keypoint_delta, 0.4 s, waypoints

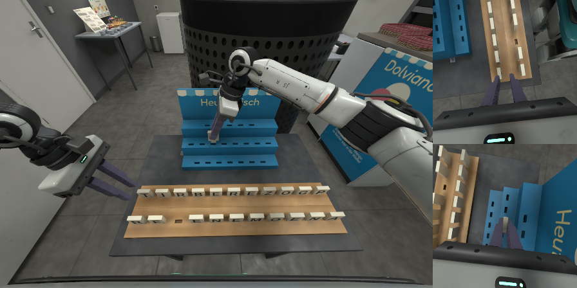R -12 374 385, -31 95 -1, -2 0 100, 11. L -254 397 179, 31 95 0, 1 0 -100, 28. Base. Head 0 48. Camera 1355, 0 74 67, 100 0 0

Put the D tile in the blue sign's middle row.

R499503500500500511501500490 L500500500 E500500
